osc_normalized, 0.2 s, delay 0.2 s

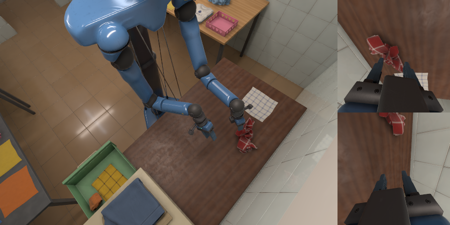R 578 -90 209, 61 1 -79, 79 12 61, 44. L 644 109 158, 27 9 -96, -86 47 -20, 56. Base. Camera 680 -425 1232, -35 24 -90, 70 71 -8

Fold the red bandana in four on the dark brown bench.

[0.008, -0.015, -0.035, -0.033, -0.045, 0.032, 0.06, 0.039, 0.026, -0.097, 0.084, 0.079, -0.142, -0.19, 0.000, 0.000, 0.000]
